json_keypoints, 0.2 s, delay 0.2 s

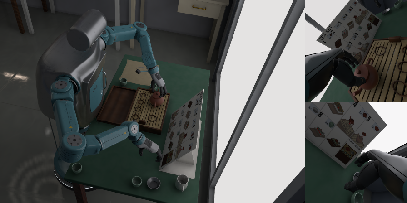R 515 -280 120, 0 0 -100, 100 -4 0, 69, tips 15 5 124, 21 88 125, 4 89 125. L 462 168 135, 0 0 -100, -87 49 0, 48, tips 15 -16 124, 22 -78 125, 4 -78 125. Base. Camera 602 -1047 1280, -9 70 -71, 97 21 8
{"right": {"points": [515.0, -280.3, 239.6, 470.2, -278.3, 119.7, 559.0, -282.1, 119.4], "thumb": [15.3, 4.6, 124.1], "index": [21.3, 88.4, 125.0], "middle": [3.9, 88.6, 125.1]}, "left": {"points": [462.1, 167.8, 255.2, 432.3, 184.4, 135.3, 491.2, 151.2, 135.1], "thumb": [15.2, -15.6, 124.3], "index": [21.6, -77.8, 125.4], "middle": [4.2, -78.5, 125.2]}, "base": [0.0, 0.0, 0.000]}

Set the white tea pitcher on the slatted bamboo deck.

{"right": {"points": [594.5, -334.5, 231.2, 549.9, -332.6, 111.3, 638.7, -336.6, 111.1], "thumb": [15.3, 5.5, 124.2], "index": [21.4, 88.3, 125.1], "middle": [3.9, 88.8, 125.2]}, "left": {"points": [473.0, 206.5, 249.0, 434.8, 219.7, 128.9, 512.3, 193.7, 129.2], "thumb": [15.2, -8.6, 124.3], "index": [20.8, -85.0, 125.5], "middle": [4.2, -85.5, 125.2]}, "base": [-0.3, -0.2, 0.000]}
